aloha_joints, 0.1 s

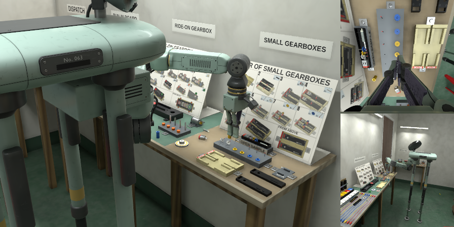R joints -56 105 82 118 73 90 28, 644 -36 86, 0 0 -100, -100 1 0, 0. Torso joints 607. Base. Camera -285 -774 628, 60 71 -37, 76 -65 -1
[-0.980, 1.839, 1.438, 2.054, 1.273, 1.562, 0.489, 0.00, 0.607, 0.000, 0.000, 0.000]

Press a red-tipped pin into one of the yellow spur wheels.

[-0.985, 1.817, 1.462, 2.067, 1.299, 1.538, 0.488, 0.00, 0.607, 0.000, 0.000, 0.000]
